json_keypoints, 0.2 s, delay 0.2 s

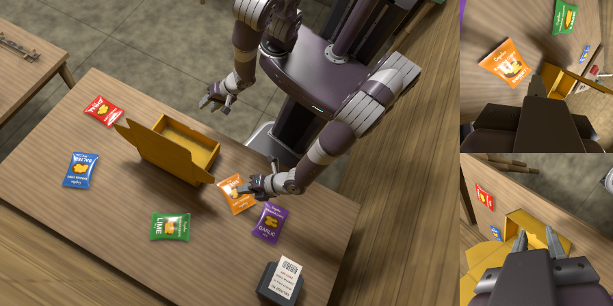R 347 -259 158, 34 -40 -85, -61 60 -52, 40. L 506 41 132, 35 -55 -76, 35 -67 65, 0. Base. Camera 805 133 1114, -35 -20 -91, -64 76 8
{"right": {"points": [305.7, -211.2, 260.2, 364.9, -276.5, 173.4, 328.3, -240.8, 142.3]}, "left": {"points": [464.6, 107.5, 222.6, 509.8, 34.3, 138.4, 502.7, 47.7, 125.3]}, "base": [0.0, 0.0, 0.000]}

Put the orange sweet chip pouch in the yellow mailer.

{"right": {"points": [318.8, -112.1, 221.8, 394.1, -173.8, 145.6, 354.2, -148.3, 109.0]}, "left": {"points": [491.1, 108.2, 191.1, 521.5, 23.8, 110.8, 516.8, 37.6, 97.1]}, "base": [0.1, 0.0, 0.000]}
